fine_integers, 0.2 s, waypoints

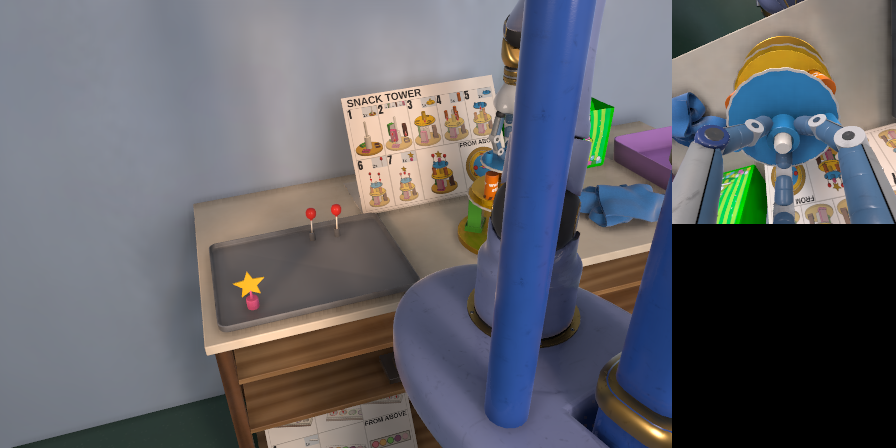R 395 -309 216, -1 0 -100, 90 43 0, 25, tips 0 -21 147, 17 10 147, -18 11 146. Base. Camera -363 517 711, 76 -39 -52, -50 -86 -7
39477,-30928,21633,-16783,-26484,18,2532,0,-2116,14680,1731,974,14690,-1811,1053,14650,0,0,0

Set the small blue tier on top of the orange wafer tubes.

39367,-30849,21511,-16784,-26485,17,1173,0,-2016,14680,1631,974,14690,-1811,953,14650,17,6,0
